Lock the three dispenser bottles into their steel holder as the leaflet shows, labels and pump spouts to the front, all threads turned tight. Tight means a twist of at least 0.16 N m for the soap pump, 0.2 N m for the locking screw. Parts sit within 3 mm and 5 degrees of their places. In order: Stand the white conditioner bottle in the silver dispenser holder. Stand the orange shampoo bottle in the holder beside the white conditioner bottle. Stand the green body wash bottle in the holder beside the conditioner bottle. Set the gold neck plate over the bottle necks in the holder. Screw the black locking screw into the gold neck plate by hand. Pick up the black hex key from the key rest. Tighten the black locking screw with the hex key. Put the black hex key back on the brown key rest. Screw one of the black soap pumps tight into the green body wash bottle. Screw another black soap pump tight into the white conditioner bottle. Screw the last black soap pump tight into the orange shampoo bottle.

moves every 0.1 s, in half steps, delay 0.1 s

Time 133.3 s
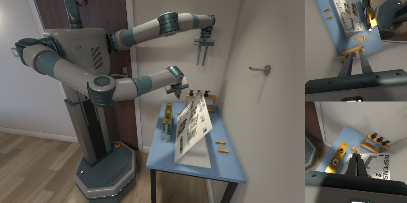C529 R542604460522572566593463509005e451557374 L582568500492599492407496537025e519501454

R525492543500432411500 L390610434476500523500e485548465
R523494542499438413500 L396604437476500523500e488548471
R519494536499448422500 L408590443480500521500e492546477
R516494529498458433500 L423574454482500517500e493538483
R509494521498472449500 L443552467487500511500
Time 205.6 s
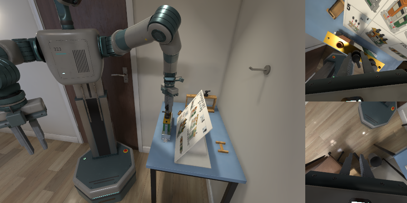C529 R402594336500600500582500557027e317528343 L526630454500600499540499408031e510502398

L496500503502644498500
L496500503502644500500
L499498504502646500500
L498498502502646500500
L498500502502646500500e455576469
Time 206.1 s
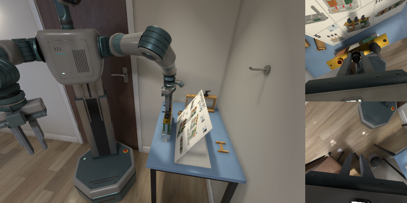C529 R402594336500600500582500557027e317528343 L526630454501600500443500418031e501517388

L498500502502646498500
L498500502502646498500
L498498502502646498500
L500500502502644498500
L500500502500644498500
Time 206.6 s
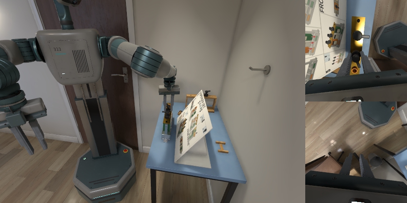C529 R402594336500600500582500557027e317528343 L526630454500600500400500507031e494532383

L500500502500646498500
L498498502500646498500
L498498502500646498500
L498498500502646498500
L498500500502646500500
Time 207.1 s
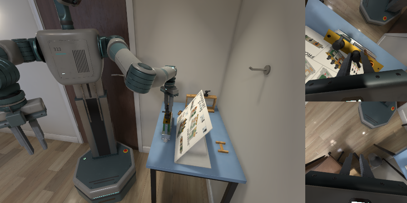C529 R402594336500600500582500557027e317528343 L526630454501600500455501589031e487547381

L498500500502646500500
L498500502500644500500
L498500502500644500500
L498498502500644500500
L498498502502646500500
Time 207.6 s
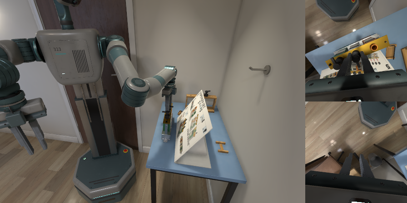C529 R402594336500600500582500557027e317528343 L526630454501600500553500585031e481562383

L498498502502646500500
L498500502500646500500
L498500502500642498500
L498500502500608498500
L498498502500564498500
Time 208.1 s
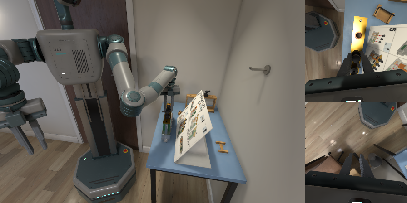C529 R402594336500600500582500557027e317528343 L526630454500600500600500499031e476578388

hold
hold
hold
hold
L498498502500500500540
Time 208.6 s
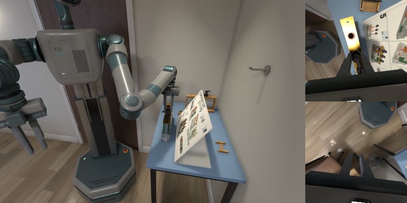C529 R402594336500600500582500557027e317528343 L526631454501600500596499471031e475582390

L498498502500500500540
L498498502500500500540
L498498502500500500510
L498498502500484498500
L500498502500446498500
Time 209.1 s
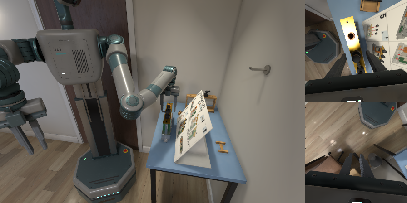C529 R402594336500600500582500557027e317528343 L526630454500600500596500471074e475582390

L498498500498408500500
L498498500498382500500
L498498502498372500500
L498498502500368500500e516424471
L498498502500368500500
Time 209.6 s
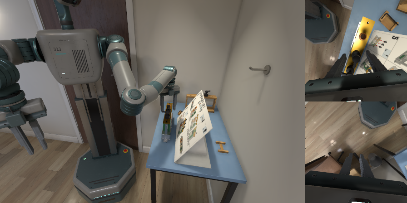C529 R402594336500600500582500557027e317528343 L526631454501600499592499538074e477574386

L498498500500368502500
L498498502498368502500
L498498502498368500500
L498498502500368500500
L498498502500368500500
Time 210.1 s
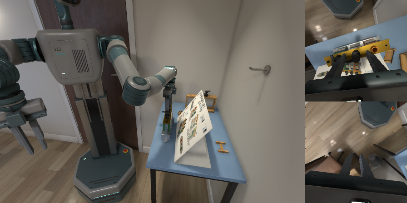C529 R402594336500600500582500557027e317528343 L526631454501600499524500597074e483559383

L498498502500368500500
L498496502498368500500
L498498500498368500500
L498498500498368500500
L498498500500384500500
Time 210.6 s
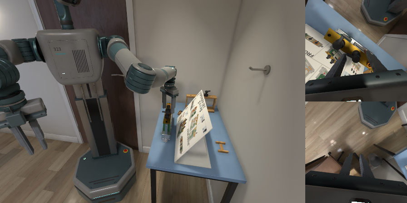C529 R402594336500600500582500557027e317528343 L526631454501600500436501577074e488545381

L498498500500422500500
hold
hold
hold
hold
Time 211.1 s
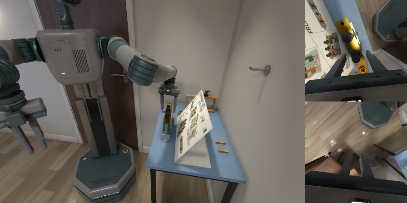C529 R402594336500600500582500557027e317528343 L526631454501600500409501542074e491538382

L498498502500500500460
L498498502500500500460
L498498502500500500460
hold
L498498502500500500460
L498498502500500500461
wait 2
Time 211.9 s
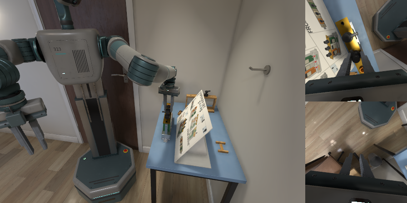C529 R402594336500600500582500557027e317528343 L526631454501600500409501542032e491538382

L498498502500514500500
L498498502500552500500
L498498502500590500500
L498498502500614500500
L498498502500622500500
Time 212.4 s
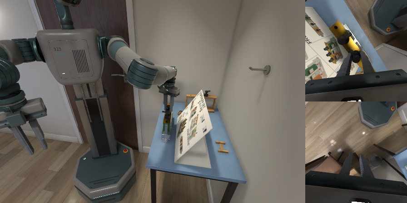C529 R402594336500600500582500557027e317528343 L526631454501600500426501568032e490541382

L498498500502626500500
L498498502502626500500
L498498502502626500500
L498498502502618500500
L498498502502598498500
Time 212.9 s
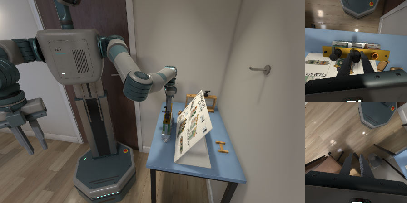C529 R402594336500600500582500557027e317528343 L526631454500600500506500600032e485553382

L498498502502574498500
L498498502502554498500
L498498502502538500500
hold
hold
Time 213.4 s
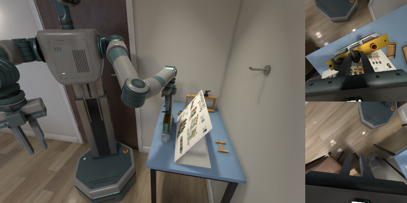C529 R402594336500600500582500557027e317528343 L526631454501600500549500587032e481561383

hold
hold
L498498502500502500515
hold
hold
hold
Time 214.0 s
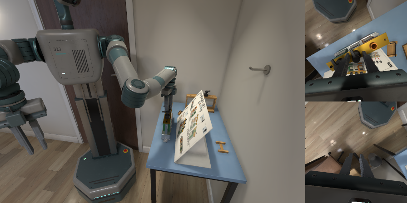C529 R402594336500600500582500557027e317528343 L526631454500600500551500586047e481562383

L498494502
L498484502
L498466502
L498440502
L505424507
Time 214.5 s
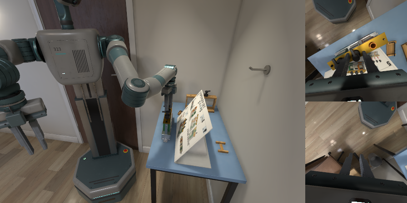C529 R402594336500600500582500557027e317528343 L526628454500600500552500586047e482561383

L524422521500494500500
L551436539500486500500
L585454564500476500500
L612470582498468500500
L629480597500464500500
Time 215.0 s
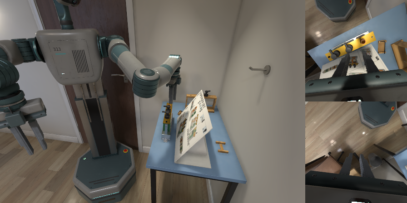C529 R401594336500600500582500557027e317528343 L535615461501600500544500590047e493552385

L636484602500462500500
L638486604500460498500
L638486602500460498500
L638488602500460498500
L639488599500460498500
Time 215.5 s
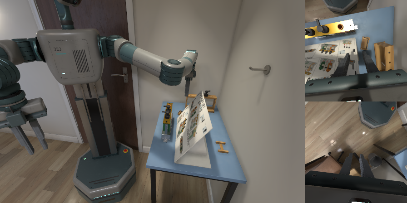C529 R402594336500600500582500557027e317528343 L563612481499600500518500598047e521547405

L641490599500460498500
L641490599499460496500
L641492597501460496500
L636496594501462496500
L627502585501464496500
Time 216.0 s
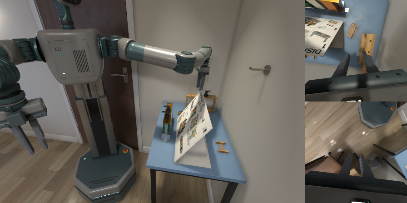C529 R402594336500600500582500557027e316528343 L592611501499600500490500599047e540543432

L607512572499470496500
L577532551499478496500
L547544531499486496500
L522546513
L509536503
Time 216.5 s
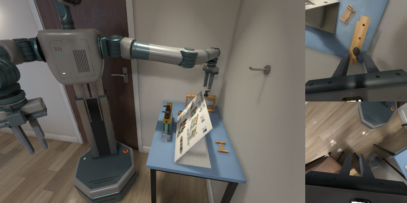C529 R402594336500600500582500557027e316528343 L610616514499600500472500596047e548543455

hold
hold
hold
hold
hold
hold
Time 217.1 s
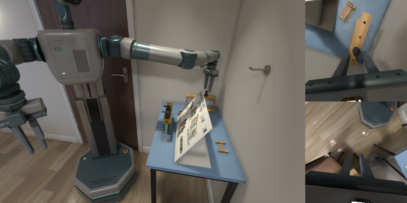C529 R402594336500600500582500557027e316528343 L610620514500600500472500596047e548544457

L496498501
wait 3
L496502501
L496510501
L496524501
L496536501
L496544503
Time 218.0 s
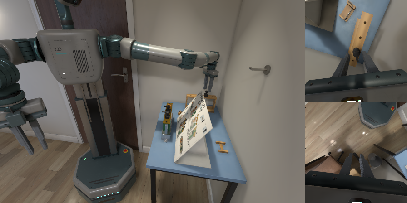C529 R402594336500600500582500557027e316528343 L610622513500600500472500596047e548545457

L496546503
L498538502
L498526502500500500500
L498514500
hold
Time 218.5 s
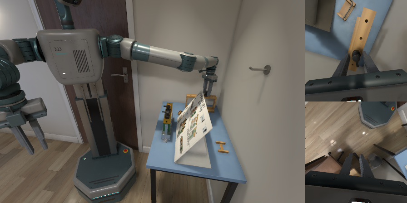C529 R402594336500600500582500557027e316528343 L610630514500600500472500596047e548549458

hold
hold
L498498502500500500460
L496498503500500500460
L496498503500500500464
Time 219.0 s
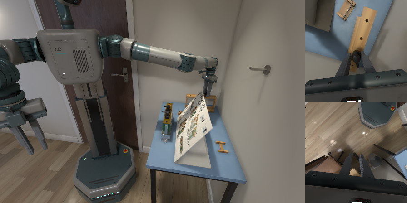C529 R402594336500600500582500557027e316528343 L610631514500600500472500596031e548549458

hold
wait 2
L498484500
L498468500
L498436502
L496408501
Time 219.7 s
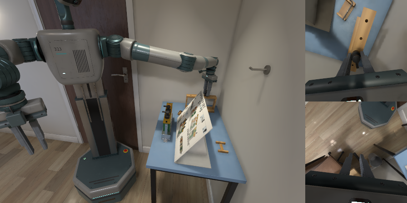C529 R402594336500600500582500557027e316528343 L610630514500600500472500596032e548549458

L496380503
L496366501
L492372499498496500500e505446491
L483390497498488500500
L459420484498464500500
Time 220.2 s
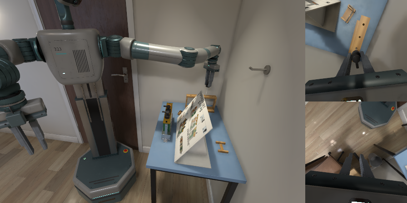C529 R402594336500600500582500557027e316528343 L610608513500600500472500596032e548541455

L434444470500440500500
L408464454500414500500
L390474444500398502500
L379482442498388502500
L377486440499386504500
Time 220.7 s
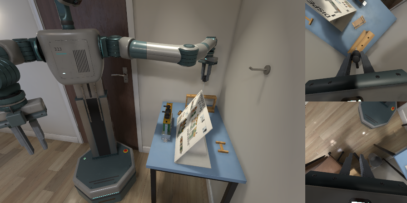C529 R402594336500600500582500557027e316528343 L597596507502600500435501576032e544537441

L375488441498384502500
L377488440499384504500
L375488439498384502500
L375490439498384502500e436476405
L375490439498384502500e433466407
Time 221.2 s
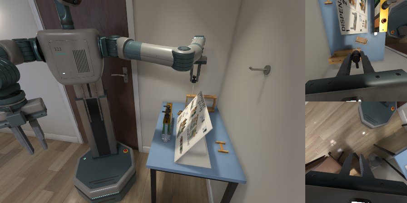C529 R402594336500600500582500557027e316528343 L573593494501600500400501504032e534536420

L375490441499382504500e432466414
L375488441499382504500
L375490441499384504500
L379492442500388502500
L386498445500394502500
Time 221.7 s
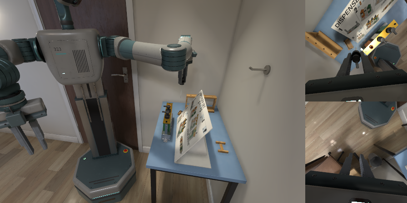C529 R402594336500600500582500557027e317528343 L549591481501600500429501430032e521531403

L402510455500410502500
L422522466498428502500
L450528480498454502500e461530474
L474528490
L489520498
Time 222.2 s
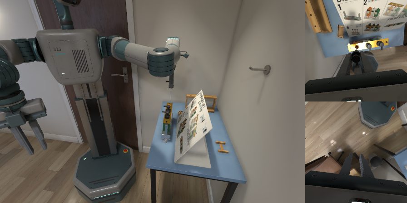C529 R402594336500600500582500557027e317528343 L530594472501600500481500402032e508533392

hold
hold
L496498503
hold
hold
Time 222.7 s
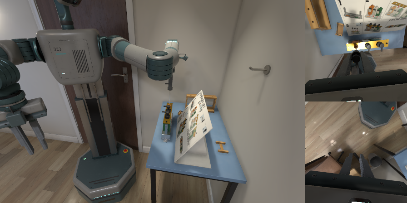C529 R402594336500600500582500557027e317528343 L529597471500600500485500401032e507536391

hold
hold
L498498502
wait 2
L496508503
L496522503
L496544503500500498500
L496566503
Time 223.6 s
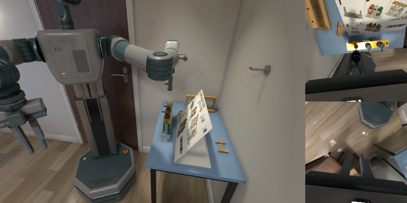C529 R402594336500600500582500557027e317528343 L529598472500600500485500401032e507537391

L496582503
L498590502
L498592502e478568499
L498586502
L496570501
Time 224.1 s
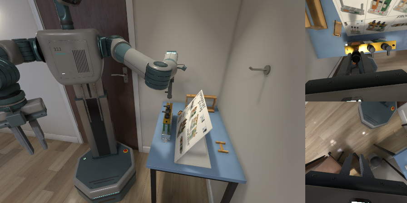C529 R402594336500600500582500557027e317528343 L529614472501600500485500401032e505548392

L498548500
L496526501
hold
hold
L498498502
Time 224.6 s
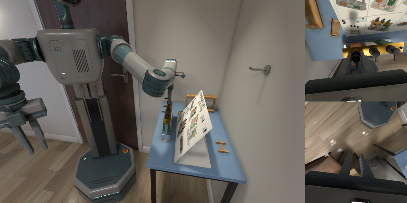C529 R402594336500600500582500557027e317528343 L529625472501600500485500401032e503555392

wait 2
L498500502
L498502502
L498506502
L498508502
L498510500
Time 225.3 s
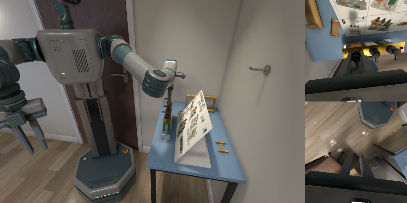C529 R402594336500600500582500557027e317528343 L529625472501600500485500401032e503555392

L498510500
L498510500
L498508502
L498508502
L498508502
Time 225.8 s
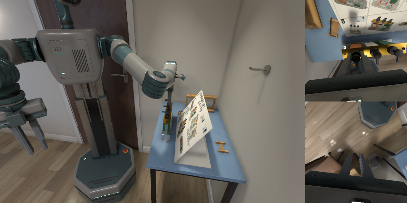C529 R402594336500600500582500557027e317528343 L529628472501600500485500401032e502557392

L498508502
L498508502
L498498502
hold
hold
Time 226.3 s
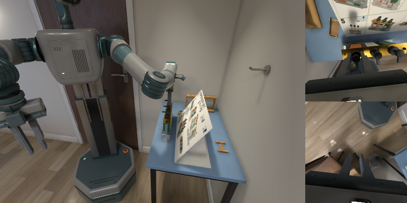C529 R401594336500600500582500557027e317528343 L529629472501600500485500401032e502557393

hold
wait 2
L496500501
hold
hold
L498502502
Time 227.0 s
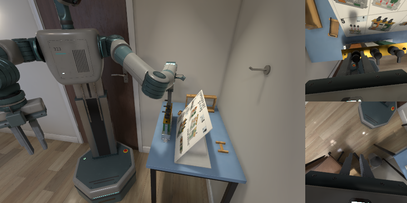C529 R402594336500600500582500557027e317528343 L529629472501600500485500401032e502557392

hold
hold
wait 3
L498502502500508500500
L498502502500546500500
L498502502500590500500e474554500
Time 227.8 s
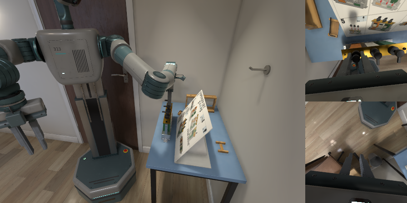C529 R402594336500600500582500557027e317528343 L529629472501600500484500401032e502557393

L498502502502624500500
L498502502502640498500
L498502502502644498500e462582514
L498502502502646498500
L499502504502646498500
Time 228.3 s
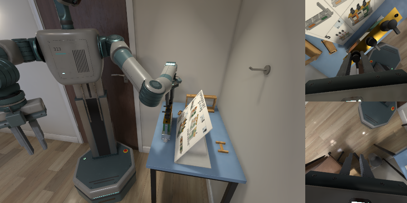C529 R402594336500600500582500557027e317528343 L529629471501600499419500441032e498569395

L498502502502646498500e462586530
L498502502502644498500
L498502502502640498500e466572530
L498502502502636498500e477544520
L498502502502634500500e486516504
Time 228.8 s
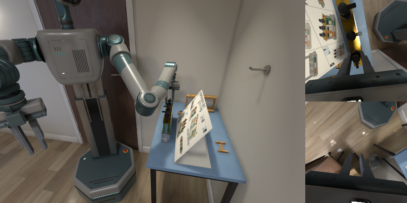C529 R402594336500600500582500557027e317528343 L529629471501600499407501537032e492586401

L498502502502632500500e488514504
L498502502502632500500e492506499
L498502502502634500500e493502497
L498502502502634498500e493500497
L498502502502634498500e493498495
